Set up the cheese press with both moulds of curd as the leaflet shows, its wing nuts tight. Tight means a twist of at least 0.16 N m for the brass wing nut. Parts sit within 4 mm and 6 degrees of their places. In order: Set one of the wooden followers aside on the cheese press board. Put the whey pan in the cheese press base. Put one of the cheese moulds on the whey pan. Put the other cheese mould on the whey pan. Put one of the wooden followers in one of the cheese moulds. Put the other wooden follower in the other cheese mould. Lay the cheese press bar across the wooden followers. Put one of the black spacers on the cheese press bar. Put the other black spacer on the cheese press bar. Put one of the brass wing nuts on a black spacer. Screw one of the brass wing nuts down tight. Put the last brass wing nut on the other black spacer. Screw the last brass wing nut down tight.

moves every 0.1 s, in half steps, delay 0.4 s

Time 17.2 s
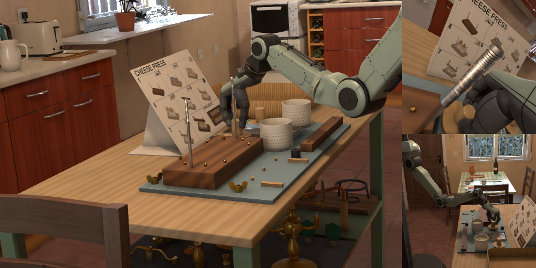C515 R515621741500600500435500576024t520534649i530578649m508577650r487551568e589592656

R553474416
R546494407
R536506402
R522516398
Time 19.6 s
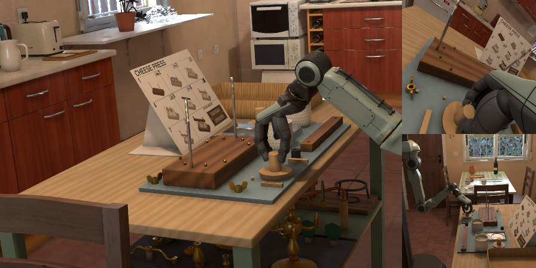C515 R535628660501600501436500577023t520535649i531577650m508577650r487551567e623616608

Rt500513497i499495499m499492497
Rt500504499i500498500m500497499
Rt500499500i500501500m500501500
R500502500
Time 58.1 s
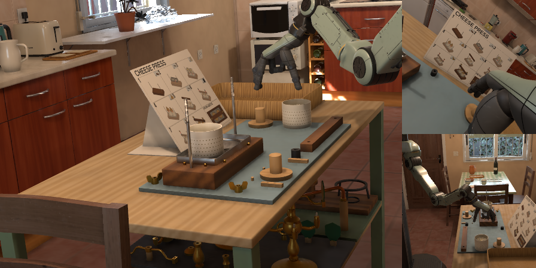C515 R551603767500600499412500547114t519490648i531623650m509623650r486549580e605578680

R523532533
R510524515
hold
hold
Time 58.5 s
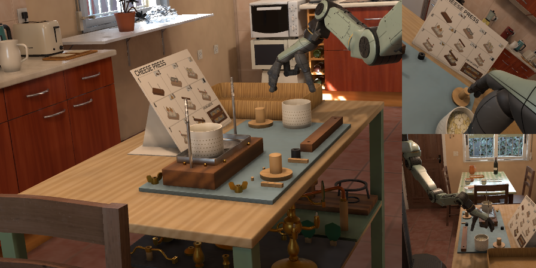C515 R564609783500600499412500548114t519490648i531623650m508623650r486549580e611567690

hold
hold
R500500500
R500508500
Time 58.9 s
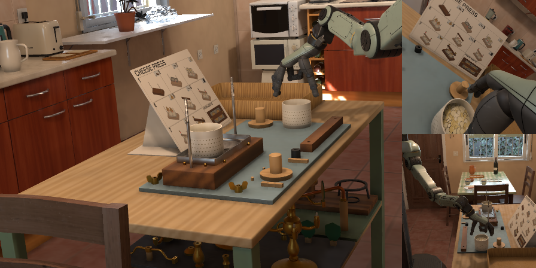C515 R566613786500600500412500548114t519490648i531623650m508623650r486549580e613563693

R499530498
R499550498
R499556498
R500542500
R500522500
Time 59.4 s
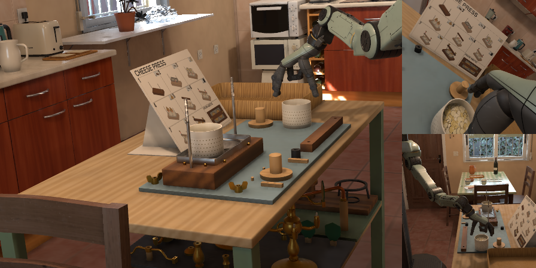C515 R566614786500600500412500548114t519490648i531623650m508623650r486549580e613563692

hold
hold
hold
Rt500504500i500498500m500497500
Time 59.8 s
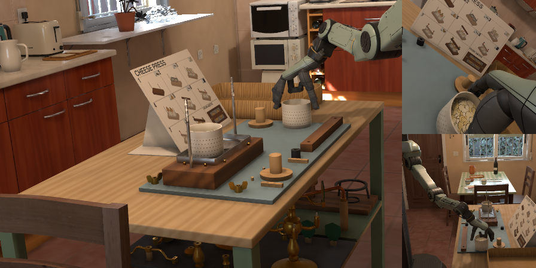C515 R566624786500600500412500548114t519490648i531623650m508623650r486549580e613563692

Rt500506500i500496500m500495500
Rt500506500i500496500m500495500
Rt500505500i500496500m500495500
Rt500506500i500496500m500495500
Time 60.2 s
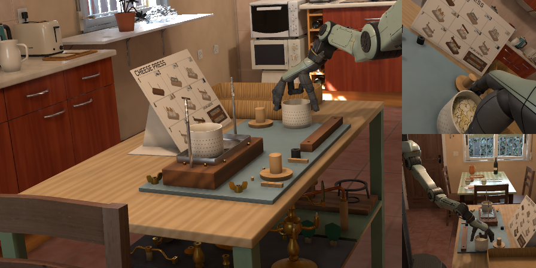C515 R566625786500600500412500548113t519490648i531623650m508623650r486549580e613563692

Rt500506500i500497500m500495500
Rt500506500i500497499m500495500
Rt500501500i500497499m500495500
Rt500499500i500496500m500495500
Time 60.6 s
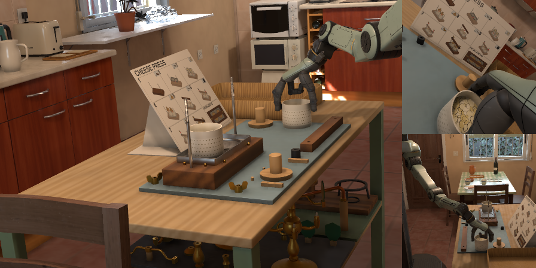C515 R566625786500600500412500548099t520498649i531616650m508616650r486549580e613563692

Ri500494500m499500500
Ri500493500m500501500
Rt500505500i500499500m500499500
Rt500514501i499497501m500494500r500500498
Rt501521501i499493501m500491500r500500496
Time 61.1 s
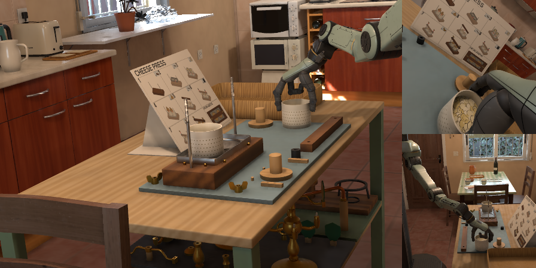C515 R566625786500600500412500548091t520501648i531611650m508611650r486549580e613563692

Rt501522500i499490500m500490499
Ri499489500m500489499r500500497
Rr500500497
Rr500500497
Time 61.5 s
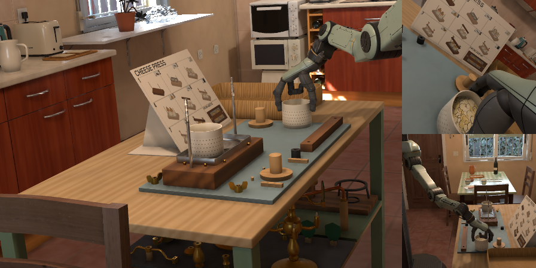C515 R566625786500600500412500548089t519502648i531610650m508610650r486549579e613563692

Rr500501497
R500492500r500501497
R500476500
R498460494500500500500r500501497
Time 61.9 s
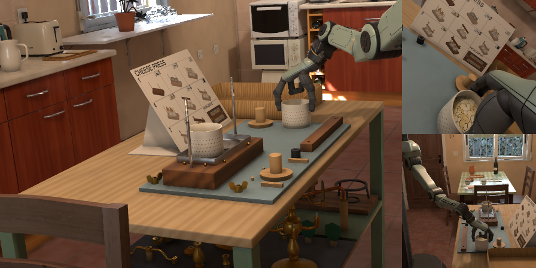C515 R566625786500600500412500548087t520504649i531610650m508610650r486549574e613563692

R491456478
R486462459
R479474443r500501498
R479482436
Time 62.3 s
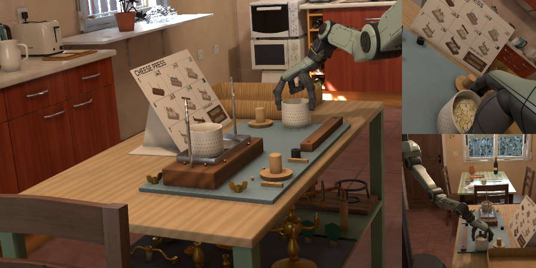C515 R566623786500600500412500548087t520504649i531610650m508610650r486550571e613564692

R475484429
R470482417499498498500
R467482409
R465480403
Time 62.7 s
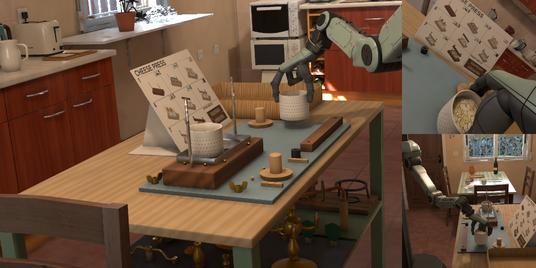C515 R563616778500600500412500548087t520504649i531610650m508610650r486551568e612573686

R465480400
R465480400
R464480401
R462480400
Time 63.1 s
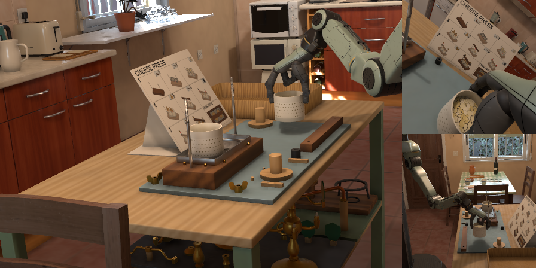C515 R557613761501600501412500547087t520504649i531610650m508610650r486552567e609586674

R461482401
R461484401
R458484401
R454486402498498501500
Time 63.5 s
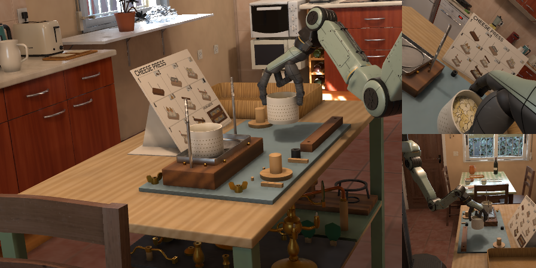C515 R549608739500600501412500547087t520504649i531610650m508610650r486552567e607596661

R445488410
R431490425
R414492442
R403494466
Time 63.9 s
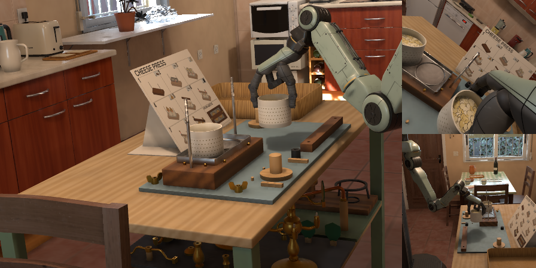C515 R541605717501600501412500547087t520504649i531610650m508610650r486552567e604602649

R400498484
R408502498500502500500t499520500
R425508505
R454518506
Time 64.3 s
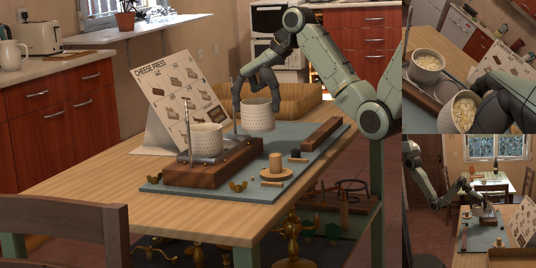C515 R526603700500600500412500547087t520504649i531610650m508610650r486552567e597603642

R480522504
R494512502
hold
hold
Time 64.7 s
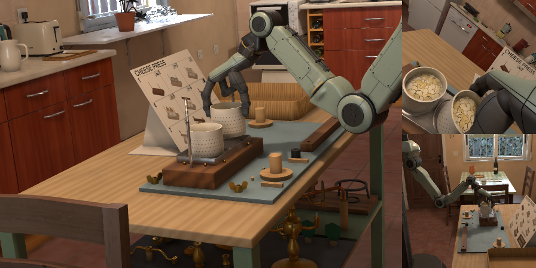C515 R506605698502600500412501547087t519504649i531609650m508610650r486552567e586597643

R500504500
R501514502500500503500
R503518500
R502518499t502520500
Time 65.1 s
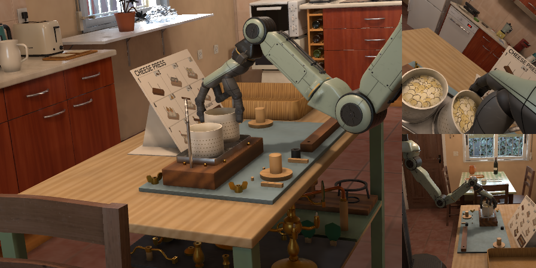C515 R503608699501600500412501547087t519504649i531609650m508610650r486552567e586598642

R500510500
hold
hold
R500500500t500515501i500492501m500492500
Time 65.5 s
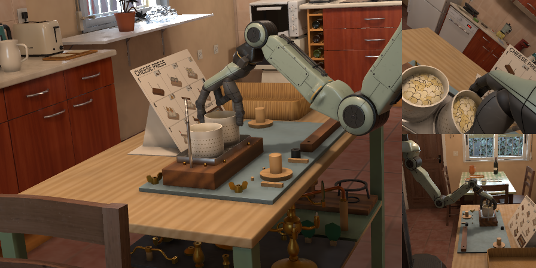C515 R503611699500600500412500547087t519504649i531609650m508610650r486552567e588599641

Rt500505500i500497500m500497500
R502500499t500499500i500501500m500501500
hold
Ri500501500m500501500
Rt500499500i500501500m500501500
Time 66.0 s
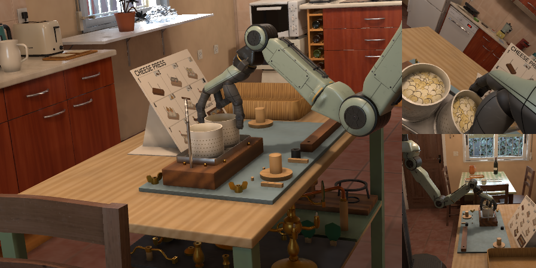C515 R503612699500600500412500547088t519503649i531610650m508610650r486552567e588599641

Rt500497500i500503500m500503500
Rt500494500i499507500m500507500r500499504
Rt500491500i499508500m500509500r500499506
Rt500492500i500507501m500508500r500499507
Ri500504501r500499507
Rt500498500r500499506
R500496500r500499504
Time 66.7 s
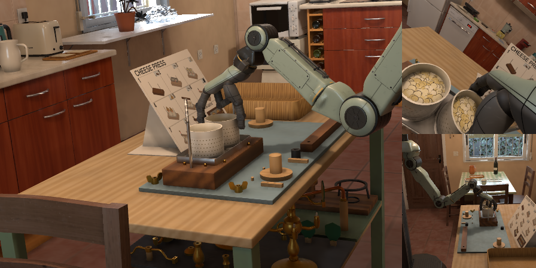C515 R503612699500600500412500547098t519498649i531615650m508615650r486551568e588599641

R500478500r500499502
R500458500r500499501
R500452500
R500458500
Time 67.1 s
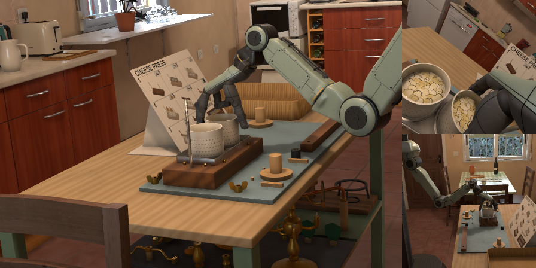C515 R503612699500600500412500547114t519490648i531623650m508623650r486549577e588599641

R500474500
hold
hold
hold
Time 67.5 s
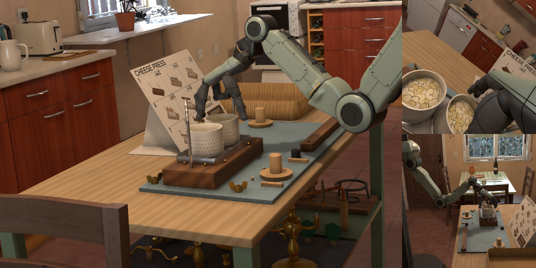C515 R503605699499600500412499547113t519490648i530621651m508623650r486548579e586597643

hold
R499500498
hold
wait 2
R513486481500506500500t500505501i500499500m500497500
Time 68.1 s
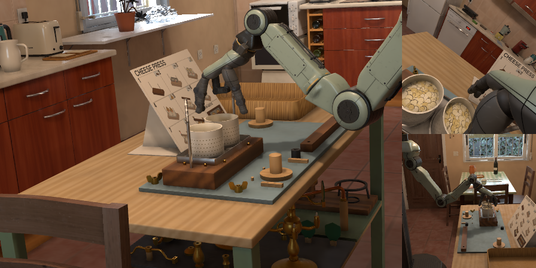C515 R503602699499600500412500547113t519490648i530621651m508623650r486548579e585596644

R528474462500510500500t500508501i500495500m500493500
R546478441500512500500t500511500i500493499m500490500
R560490426499514498500t500510499i501496498m500490500
R566504418499514498500t500509500m500490500
R566516418499514498500t500509500i500496499m500490500
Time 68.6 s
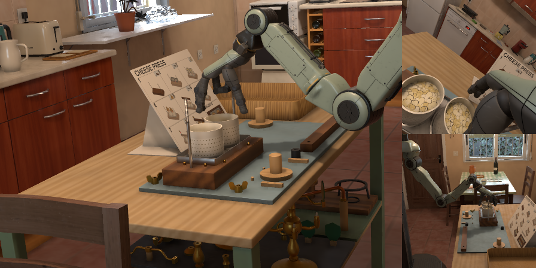C515 R504601697500600500413500549111t519491649i530620651m508622650r486548579e585597643

R563532423500514497500t500510500i500493500m500489500
R560548429500514497500t500510500i500490500m500489500
R555560433497514497500t500509500i500490500m500489500
R551564439499512498500t500509500i500489500m500489500
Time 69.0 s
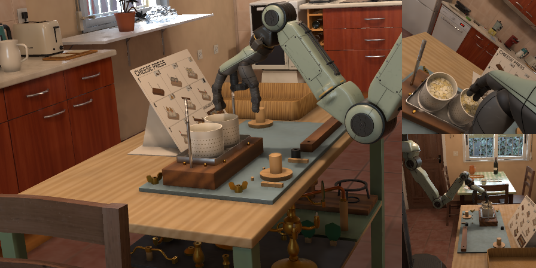C515 R516598682499600500418499557087t520504649i531612650m508609650r486548579e591604634

R537560457499508498500t500508500i500489500m500495500
R521550476499506498500t500502500i500495500m500497500
R508530491t500502500i500495500
Ri500498500m500498500
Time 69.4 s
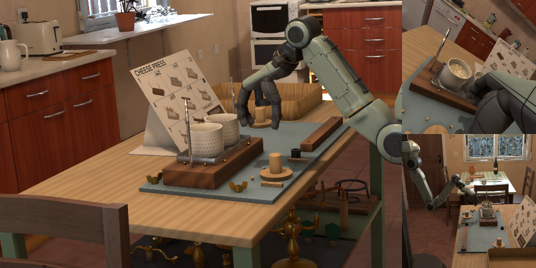C515 R529608666500600500425499566063t519516649i531601650m508595650r486548579e606612619

R500500500t501509498i500495499m500494498r500500498
Rt500501500i500499500m500499500r500500501
R501502502i500499500m500502500r500500501
R501518502
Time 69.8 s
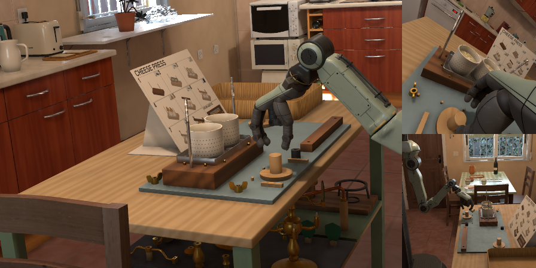C515 R534618660500600500428500570049t520522649i531591650m508589650r486548579e618615611

R501536502
R501544502
R501540502
R500524500
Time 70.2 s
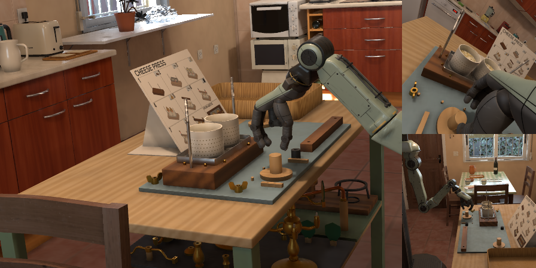C515 R534618660500600500428500570043t520525649i531588650m508587649r487548580e618615611

R500508500
hold
hold
Rt500504500i500497500m500497500
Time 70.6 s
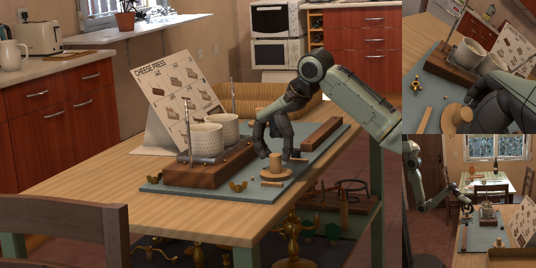C515 R535627660500600500428500570045t520524649i531588650m508589649r486548580e623616609

Rt500506500i500495500m500496500
Ri500495500m500496500
Rt500505500i500495500m500496500
Rt500505500i500495500m500496500
Ri500495500m500496500
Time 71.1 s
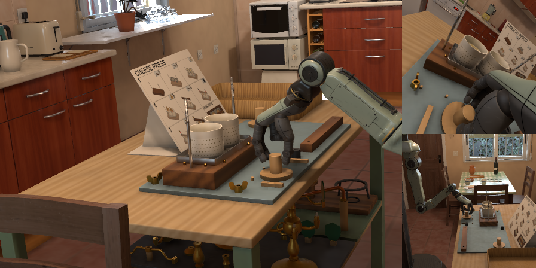C515 R535628660500600500428500570041t520526649i531586650m508587649r486548580e624616608

Rt500505500i500495500m500496500
Rt500500499i500500499m500496501
Ri500501500m500496501
Rm500499500
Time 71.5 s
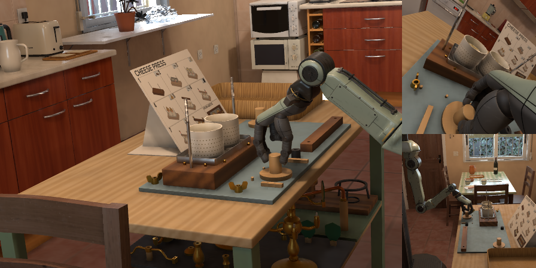C515 R535628660500600500428500570029t520532649i531580650m508582649r486548580e624616608

Rt500508499i499496500m500498499r500500499
Rt501513498i499493499m500497498r500500496
Rt500509499i500495499m500498499
Rt501509498i500495498m500496498r500500496
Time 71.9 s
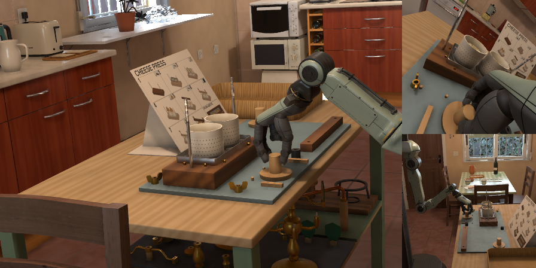C515 R535628660500600500428500570028t520532648i531580650m508578651r486548580e624616608

Rt501510498i499494498m500495498r500500497
Rt501511497r500500497
Rr500501497
R500490500r500501497
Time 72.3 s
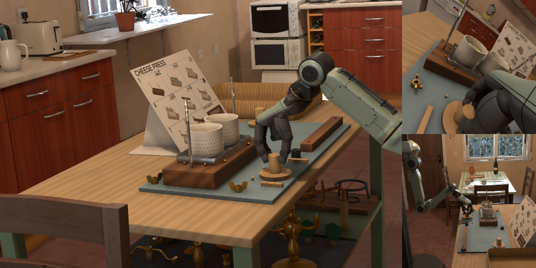C515 R535628660500600500428500570025t519535649i531579650m508578650r487548576e624616608

R500472500r500501497
R495452507500498500500
R486436520500494500500r500501497
R471426536500492500500t501512497i499493498m500494497
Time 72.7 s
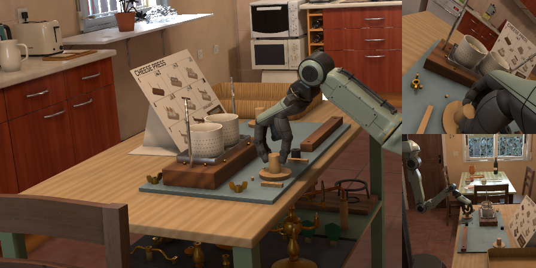C515 R535628660500600500428500570024t519535648i531579650m508578650r486549572e624616608

R454424548500492500500t501514496i499492498m500493497r500501498
R447424552499492498500t502515496i499491498r500502499
R446420550499492498500
R443422545500494500500
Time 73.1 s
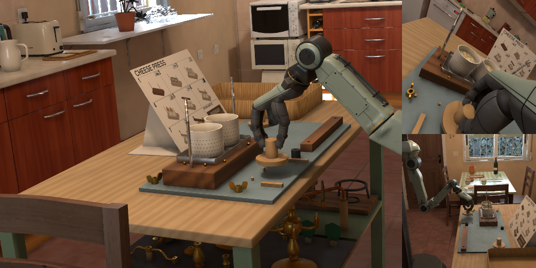C515 R533616663500600500426500567024t519535648i531579650m508578650r486550569e617615612

R434432537t501515496
R421450522
R405474504501504502500
R406490490501508502500
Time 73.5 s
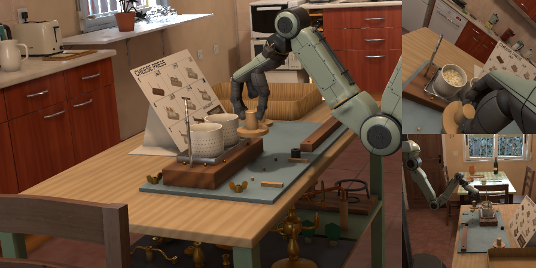C515 R521599674501600499422501563023t520535648i531578650m508577649r486552567e597608627

R416496481501510502500
R437506480501508502500
R465522488
R486524493500502503500
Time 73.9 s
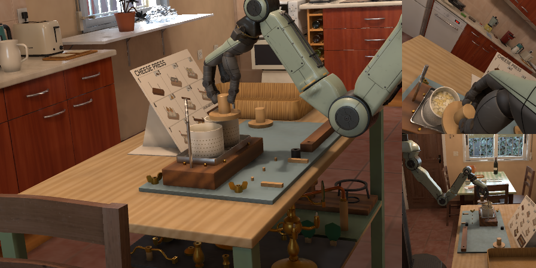C515 R502590678501600499423501564023t520535648i531578650m508577649r486552567e580597635

R497514497
hold
hold
R503506500498500501500
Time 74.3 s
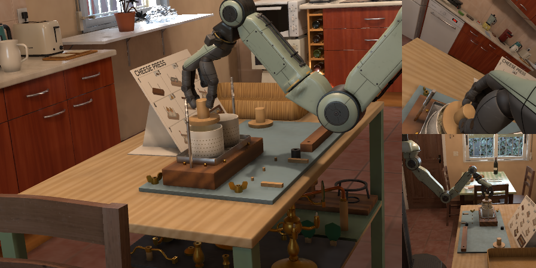C515 R491593675501600499426501567023t520535648i531578650m508577649r486552567e572593632

R504514502497500503500
R504522502497500503500
R500528500
R499530498
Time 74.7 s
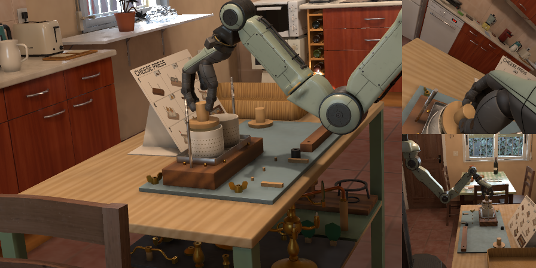C515 R491594675500600499426501568023t520535648i531578650m508577649r486552567e573594631

R500528500
R502516499
R500504500
R500502500
